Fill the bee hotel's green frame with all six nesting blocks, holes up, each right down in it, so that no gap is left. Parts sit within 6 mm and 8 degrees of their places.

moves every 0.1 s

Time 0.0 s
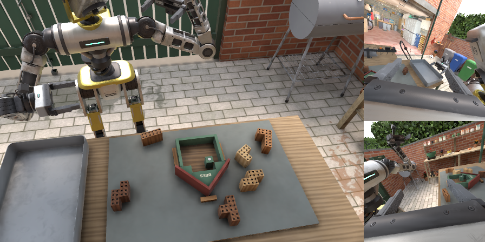C550 R409659412592507538538502407110e329706434 L478611464454507412412491546110e531674509

L500500500500500500473
L506501493
L516504483
L520510470
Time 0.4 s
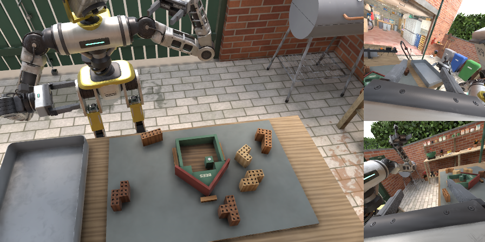C550 R409659412592507538537502407110e329706434 L482612461454507412412491546083e530677508

L516518459
L508524453501499499500
L501528452503497498500
L494531454505495497500
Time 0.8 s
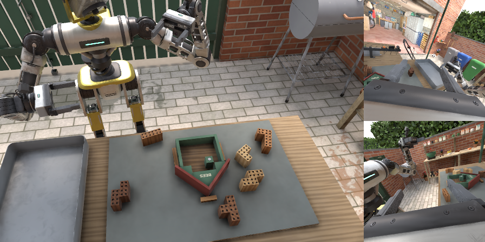C550 R409659412592507538537502407110e329706434 L486623439456511411410491544083e526685506

L490533455507494496500
L487534456508493495500
L486534456508492495500
L484534458508492495500e508481485
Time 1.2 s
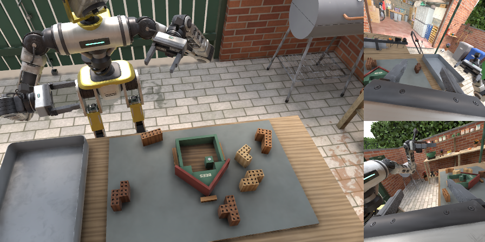C550 R409659412592507538537502407110e329706434 L481638420466524409406493533083e529680507

L482533459509493496500e503489467
L482533459509493496500e495498455
L482534459509492496500
L482534459509492497500
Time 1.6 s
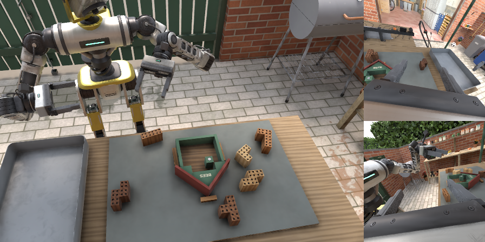C550 R409659412592507538537502407110e329706434 L473652402477538410403494523083e527679490

L481533459509493497500
L481533459509493497500
L481533460509493497500
L482533460509493497500
